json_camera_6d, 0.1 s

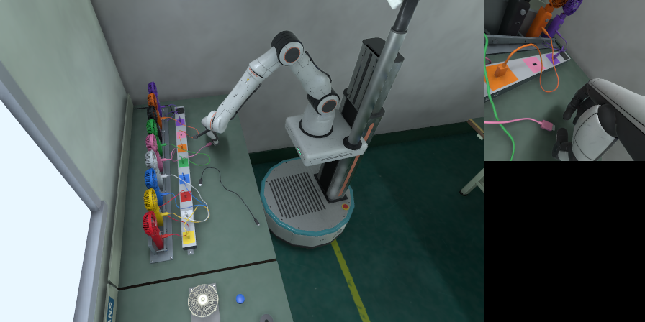R -152 -118 1540, 11 55 83, -40 -74 54, 8, tips 25 45 155, 25 88 157, 9 62 105, -14 57 94, -31 56 84. Base. Camera 1137, -1 -64 -77
{"arm": {"position": [-0.152, -0.118, 1.540], "rotation": [-0.908, 0.394, -0.143, -0.405, -0.736, 0.543], "gripper": 0.008, "thumb": [0.025, 0.045, 0.155], "index": [0.025, 0.088, 0.157], "middle": [0.009, 0.062, 0.105], "ring": [-0.014, 0.057, 0.094], "little": [-0.031, 0.056, 0.084]}, "base": [0.000, 0.000, 0.000]}

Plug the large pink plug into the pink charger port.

{"arm": {"position": [-0.152, -0.118, 1.542], "rotation": [-0.850, 0.488, -0.196, -0.514, -0.691, 0.508], "gripper": 0.009, "thumb": [0.024, 0.045, 0.155], "index": [0.025, 0.088, 0.157], "middle": [0.009, 0.063, 0.105], "ring": [-0.014, 0.057, 0.093], "little": [-0.030, 0.056, 0.084]}, "base": [0.000, 0.000, 0.000]}
